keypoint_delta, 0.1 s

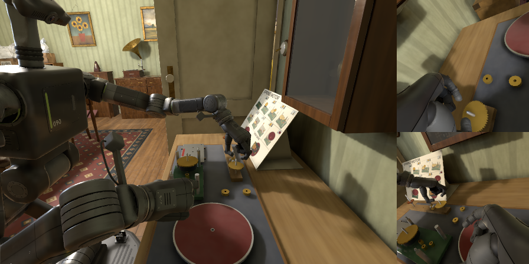R -65 285 386, -10 57 82, 99 0 12, 47, tips 15 4 124, 16 89 125, 6 44 74, -10 40 66, -22 39 60. L 130 343 631, 5 100 -5, -70 7 71, 18, tips 16 -23 107, 17 -69 108, 6 -43 75, -10 -40 66, -21 -39 60. Base. Camera 431, -1 35 94, 100 3 0

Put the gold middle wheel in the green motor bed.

R500500500504500500495500499t500500500i500500500m500499501r500500501l500500500 L499500500504500497498500503t500498500i500503500m500500500r500500500l500500500 B500500500
